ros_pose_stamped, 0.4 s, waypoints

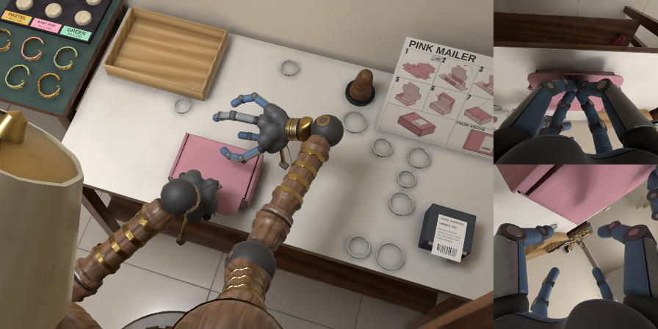R 720 -17 949, 0 91 -42, -20 41 89, 116, tips 0 -68 179, 68 0 179, 0 68 179, -67 0 179. L 521 1 898, 37 1 -93, -68 68 -26, 9, tips 0 14 179, 14 0 179, 0 -14 179, -14 0 179. Base. Camera 50 -285 2301, 39 13 -91, 30 -96 -1
right_pose: {position: {x: 0.7197, y: -0.0173, z: 0.9486}, orientation: {x: -0.087, y: 0.838, z: 0.537, w: 0.055}}
right_gripper: {position: 0.1161}
right_thumb: {thumb_x: 0.0000, thumb_y: -0.0681, thumb_z: 0.1787}
right_index: {index_x: 0.0678, index_y: 0.0000, index_z: 0.1787}
right_middle: {middle_x: 0.0002, middle_y: 0.0676, middle_z: 0.1788}
right_ring: {ring_x: -0.0675, ring_y: -0.0002, ring_z: 0.1788}
left_pose: {position: {x: 0.5206, y: 0.0013, z: 0.8984}, orientation: {x: -0.394, y: 0.900, z: -0.069, w: 0.175}}
left_gripper: {position: 0.0085}
left_thumb: {thumb_x: 0.0000, thumb_y: 0.0142, thumb_z: 0.1793}
left_index: {index_x: 0.0138, index_y: -0.0004, index_z: 0.1789}
left_middle: {middle_x: 0.0002, middle_y: -0.0139, middle_z: 0.1792}
left_ring: {ring_x: -0.0139, ring_y: -0.0004, ring_z: 0.1790}
base: {forward: 0.0000, left: 0.0000, turn_left: 0.000}

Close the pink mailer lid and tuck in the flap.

right_pose: {position: {x: 0.6885, y: 0.0023, z: 0.9174}, orientation: {x: -0.175, y: 0.814, z: 0.534, w: 0.148}}
right_gripper: {position: 0.1166}
right_thumb: {thumb_x: 0.0000, thumb_y: -0.0687, thumb_z: 0.1787}
right_index: {index_x: 0.0680, index_y: 0.0000, index_z: 0.1787}
right_middle: {middle_x: 0.0002, middle_y: 0.0679, middle_z: 0.1788}
right_ring: {ring_x: -0.0681, ring_y: -0.0002, ring_z: 0.1787}
left_pose: {position: {x: 0.5174, y: 0.0010, z: 0.8864}, orientation: {x: -0.389, y: 0.890, z: -0.087, w: 0.224}}
left_gripper: {position: 0.0073}
left_thumb: {thumb_x: 0.0000, thumb_y: 0.0132, thumb_z: 0.1793}
left_index: {index_x: 0.0142, index_y: -0.0002, index_z: 0.1795}
left_middle: {middle_x: 0.0002, middle_y: -0.0136, middle_z: 0.1791}
left_ring: {ring_x: -0.0133, ring_y: -0.0002, ring_z: 0.1795}
